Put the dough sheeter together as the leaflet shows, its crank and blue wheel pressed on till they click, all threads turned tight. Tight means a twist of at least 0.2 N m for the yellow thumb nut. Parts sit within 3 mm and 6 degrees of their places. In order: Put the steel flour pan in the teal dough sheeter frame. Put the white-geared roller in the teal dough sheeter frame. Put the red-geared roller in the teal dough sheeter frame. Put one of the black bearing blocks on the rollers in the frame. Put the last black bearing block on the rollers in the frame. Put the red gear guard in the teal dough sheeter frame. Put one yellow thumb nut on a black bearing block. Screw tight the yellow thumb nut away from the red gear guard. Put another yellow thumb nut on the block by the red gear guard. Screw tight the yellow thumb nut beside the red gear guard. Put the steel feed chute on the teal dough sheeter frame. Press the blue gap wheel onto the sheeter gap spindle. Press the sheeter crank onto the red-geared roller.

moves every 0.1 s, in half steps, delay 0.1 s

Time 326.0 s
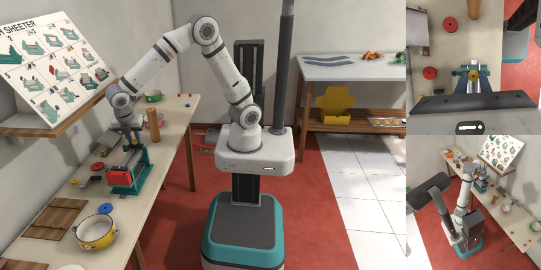C530 R422646492502596527600500492027e497544506

hold
hold
R499498502496486499500
R499498502490466500500
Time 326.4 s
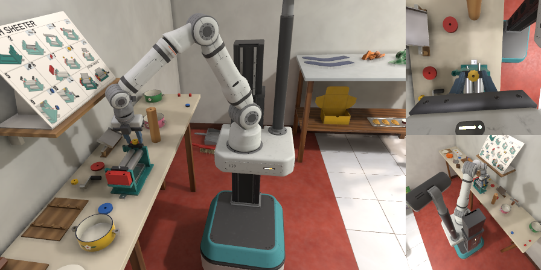C530 R422646492502596527600500492038e497544506

R500500503483442499500
R500502500478424495500
R500502497476406491500
R500502497479392488500
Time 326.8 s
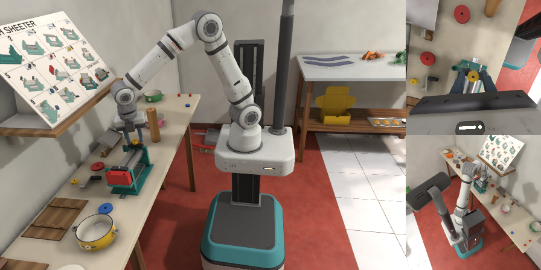C530 R421646492496599517596500527038e501542510

R501502498483382486500
R501502498487378487500
R500502497493376489500
R501500498497376495500
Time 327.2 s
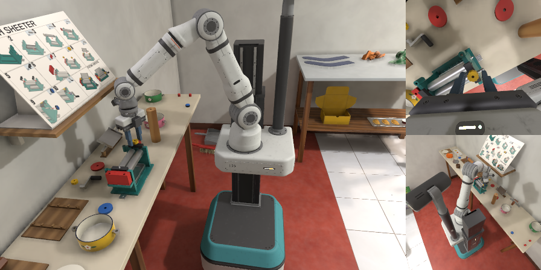C530 R422647492498600501550500587038e501542512

R501500498498376499500
R500500500500376500500
R500500500502376501500
R500500500500376500500
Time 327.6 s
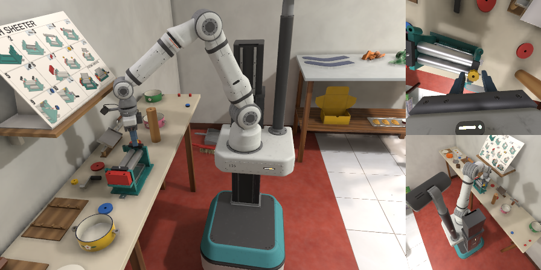C530 R422647492500600500458500591038e500542513

R500500500500376500500
R500500500500376500500
R500500500500376500500
R500498500500376500500
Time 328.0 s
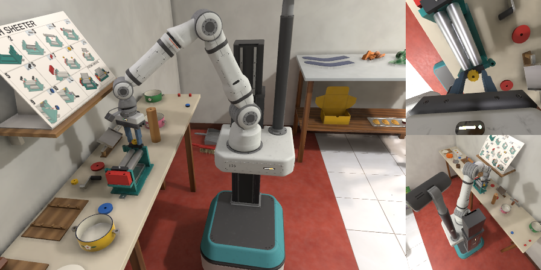C530 R422647492500600500407500538038e500542512

R500498500500376500500
R500500500500376500500
R500500500498376499500
R500500500498376499500
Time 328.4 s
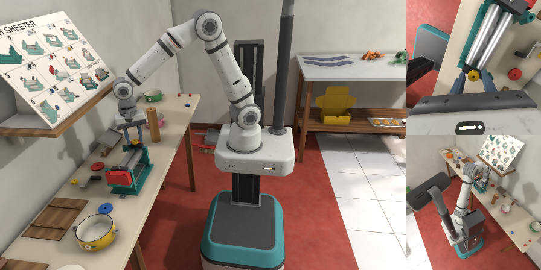C530 R422647492500600500416500446038e500542512

R500500500499376502500
R502500501499376502500
R500500500500408500500
R500500500500456500500
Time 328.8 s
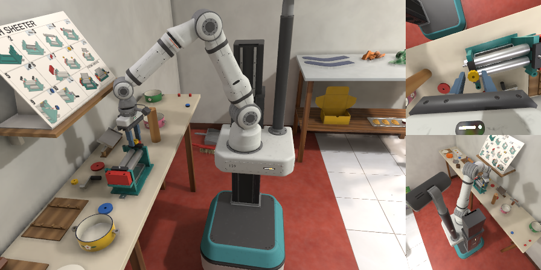C530 R422647492500600500475500403038e501542513

hold
R500498500500500500500
hold
hold
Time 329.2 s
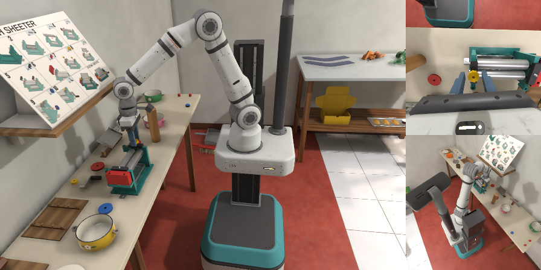C530 R422647492500600500494500400038e501542513

R502500501500500500481
hold
hold
hold
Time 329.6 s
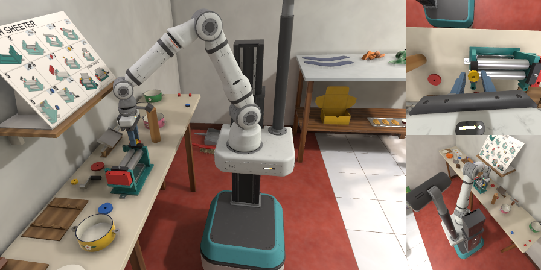C530 R422647492500600500494500400031e501542513

hold
R500500500
R500500500500514500500
R500500500500558500493
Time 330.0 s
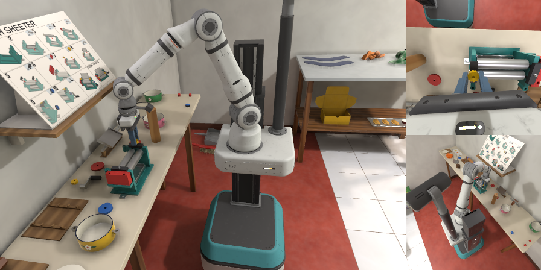C530 R422647492500600500494500400025e501542513

R500500500500600500504
R500500500500622500500
R500500500500626500500
R500500500500628500500
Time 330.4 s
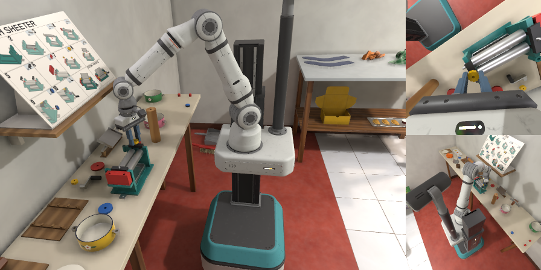C530 R422647492500600500434500425025e501542513

R500500500500628500500
R502500501500628500500
R502500501501626498500
R502500501501626498500
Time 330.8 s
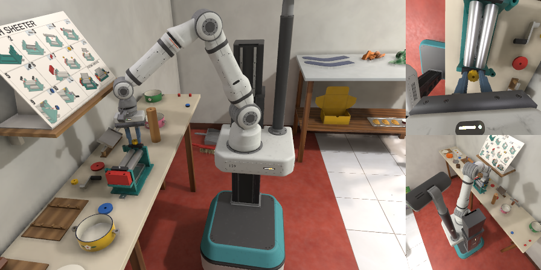C530 R422647492499600500400499504025e501542513

R502500501501626498500
R502500501501628498500
R502500501501628498500
R502500501501626498500
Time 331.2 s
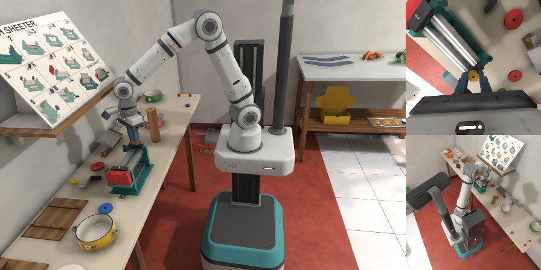C530 R421647492499600500438499579025e501542513

R502500501500626500500
R502500501498626499500
R502500501498628499500
R503500500500628500500
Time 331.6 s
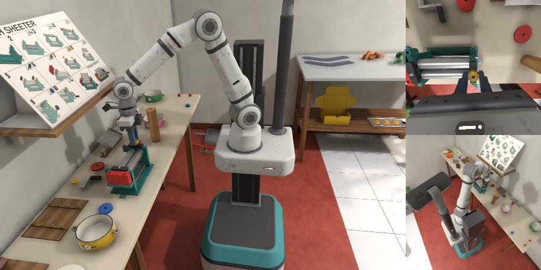C530 R421647492499600500520500598025e501542513

R503500500500626500500
R503500500500626500500
R503500500498628499500
R501498498498628499500
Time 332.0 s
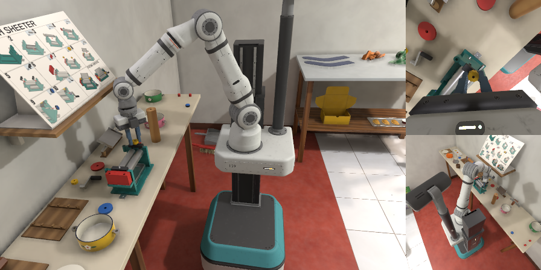C530 R421647492499600500588501548025e501542513

R501498498500626500500
R501498498500626500500
R501498498500626500500
R500498500500628500500
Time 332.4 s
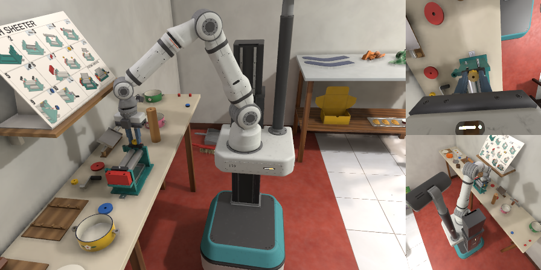C530 R422647492499600500593501463025e501542513

R500498500500614500500
R500498500500570500500
hold
hold
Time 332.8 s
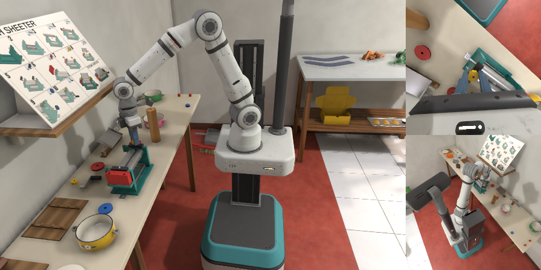C530 R422647492499600500553501415025e501542513

hold
hold
hold
R500496500
hold
hold
R500496500500500500510
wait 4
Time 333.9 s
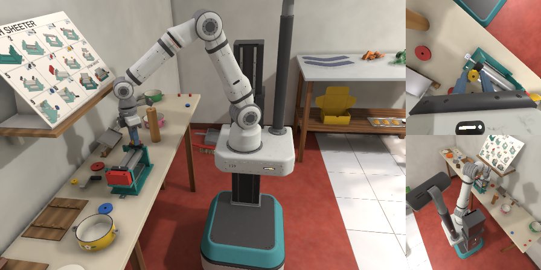C530 R422646492499600500553501415035e501542513

hold
R500500500498486499500
R500500500498442499500
R500500500500400500500
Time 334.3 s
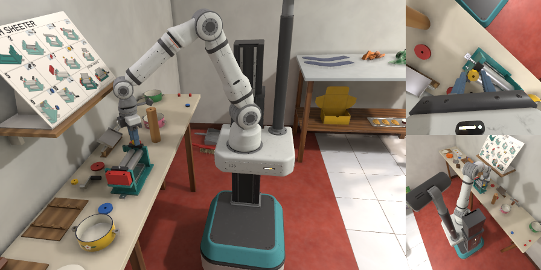C530 R422646492500600500559500419035e501542513

R500500500500378500500
R500500500500374500500
R500500500500372500500
R502500501500372500500
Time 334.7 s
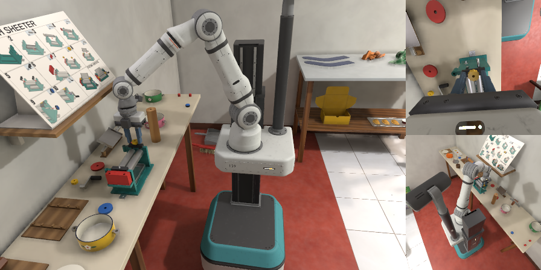C530 R421646492500600500599500488035e501542513

R500500500500372500500
R500500500500372500500
R500500500500372500500
R500500500498374499500
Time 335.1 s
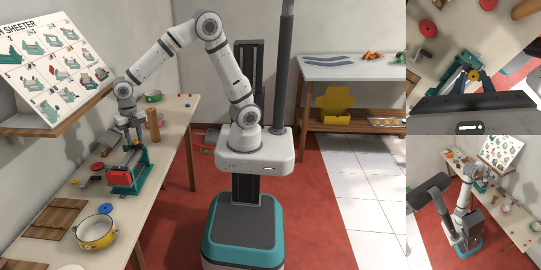C530 R422646492499600500564500577035e501542513

R500500500498374499500
R500500500500372500500
R500500500500372500500
R500500500500372500500
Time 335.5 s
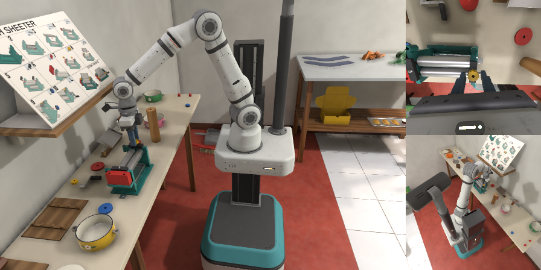C530 R422646492500600500493500600035e501542513

R500500500500374500500
R502500501500374500500
R500500500500374500500
R500500500498372499500
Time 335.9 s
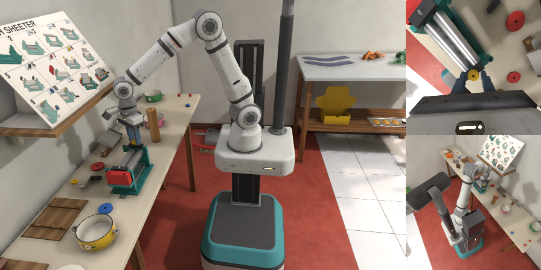C530 R422647492500600500419500559035e501542513

R500500500498372499500
R500500500500372500500
R500500500499374502500
R500500500499374502500
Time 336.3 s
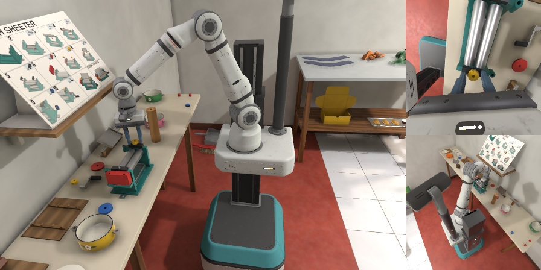C530 R422647492500600500403500476035e500542513

R500500500500372500500
R500500500500372500500
R500500500500372500500
R500498500500388500500
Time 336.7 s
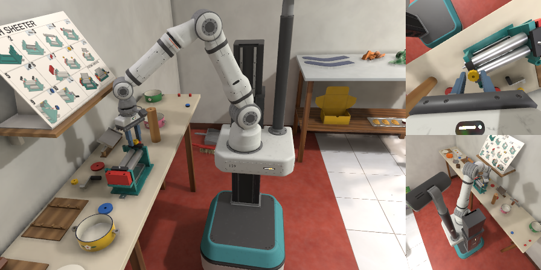C530 R422647492500600500466500406035e500542513

R500498500500432500500
R500500500500474500500
hold
R500500500
